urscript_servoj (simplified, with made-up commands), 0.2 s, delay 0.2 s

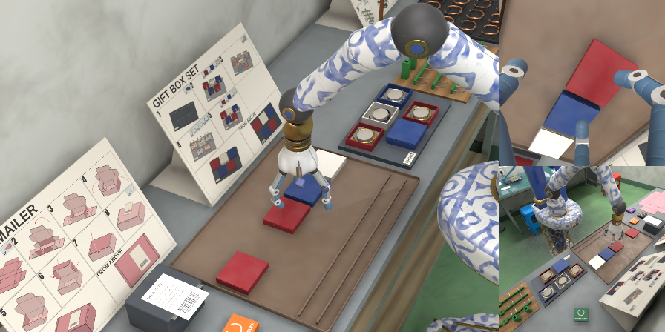R joints -31 45 -21 98 21 41 0, 530 133 74, 1 -1 -100, 100 0 1, 98, tips 0 -74 147, 42 24 146, -42 25 147. Torso joints 531. Base. Camera -44 1222 1172, 42 -65 -63, -86 -50 -6
servoj([-0.5438, 0.7806, -0.3582, 1.7112, 0.3670, 0.7142, 0.0034])
rq_move(79)
set_thumb([0.000, -0.074, 0.147])
set_index([0.042, 0.024, 0.146])
set_middle([-0.042, 0.025, 0.147])
set_torso([0.531])
set_base([0.000, 0.000, 0.0000])

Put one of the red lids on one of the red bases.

servoj([-0.7020, 0.9503, -0.3717, 1.3547, 0.3742, 0.8990, 0.2412])
rq_move(78)
set_torso([0.530])
